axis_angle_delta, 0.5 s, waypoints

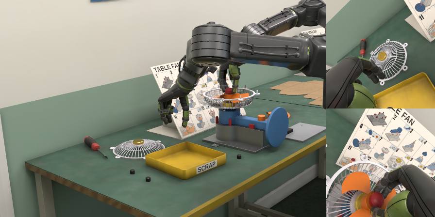R 509 0 192, -1 0 -100, 98 -19 -1, 22, tips 14 29 124, 24 67 125, 6 65 125, -10 42 56, -22 41 51. L 528 274 135, 0 -1 -100, -100 -1 0, 54, tips 15 -12 124, 24 -81 125, 6 -81 125, -10 -41 66, -21 -39 59. Base. Camera -454 1348 557, 67 -70 -25, -73 -68 -5

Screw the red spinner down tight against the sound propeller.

right position: 0.1 0.3 0.0; rotation: -0.01 -0.01 -1.00 57.1; gripper: 0.7; thumb: 0.3 1.7 -0.5; index: -0.1 -0.8 -0.2; middle: 0.0 -0.8 -0.3; ring: 0.0 0.0 0.0; little: 0.1 0.0 0.1
left position: 0.0 0.0 0.0; gripper: 5.4; thumb: 0.0 0.1 0.0; index: 0.0 -0.1 0.0; middle: 0.0 0.0 0.0; ring: 0.0 0.0 0.0; little: 0.0 0.0 0.0
base: 0.0 0.0 0.0
